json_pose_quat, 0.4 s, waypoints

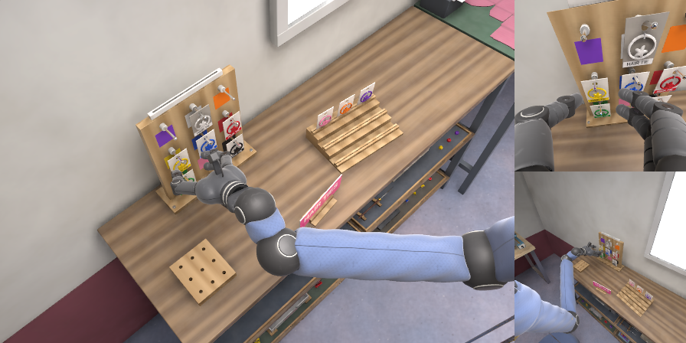R 847 -43 207, 87 -18 -46, -29 -94 -18, 59, tips 0 -41 177, 15 40 178, -15 39 178. Base. Camera 340 300 1069, 37 -41 -83, -79 -61 -5
{"arm": {"position": [0.847, -0.043, 0.207], "rotation": [0.000, -0.838, 0.171, -0.518], "gripper": 0.059, "thumb": [0.000, -0.041, 0.177], "index": [0.015, 0.040, 0.178], "middle": [-0.015, 0.039, 0.178]}, "base": [0.000, 0.000, 0.000]}

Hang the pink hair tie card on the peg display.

{"arm": {"position": [0.754, -0.179, 0.188], "rotation": [-0.017, -0.831, 0.199, -0.519], "thumb": [0.000, -0.042, 0.177], "index": [0.015, 0.041, 0.178], "middle": [-0.015, 0.040, 0.178]}}
